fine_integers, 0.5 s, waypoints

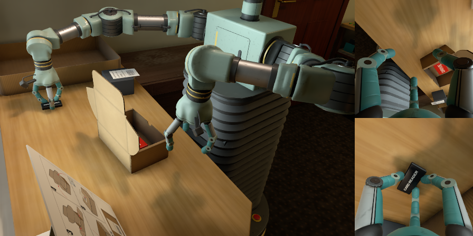R 641 -396 855, 0 0 -100, -18 -98 0, 36, tips 0 -32 146, 18 15 144, -18 15 143. L 462 213 989, 0 -14 -99, 100 -9 1, 89, tips 0 53 147, 45 -26 147, -45 -26 146. Base. Camera 898 682 1482, -54 -64 -55, -79 61 6
64072,-39589,85455,31258,-2780,6,3603,0,-3168,14616,1774,1503,14352,-1757,1502,14339,46182,21256,98881,22416,20478,-1424,8884,0,5274,14677,4530,-2637,14710,-4523,-2586,14628,0,0,0

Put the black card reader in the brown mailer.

64053,-39583,87339,31258,-2780,4,2143,0,-1639,14115,1159,699,14036,-1161,697,14039,46160,21283,98887,22413,20477,-1426,8862,0,5256,14678,4494,-2628,14709,-4502,-2582,14625,23,53,6
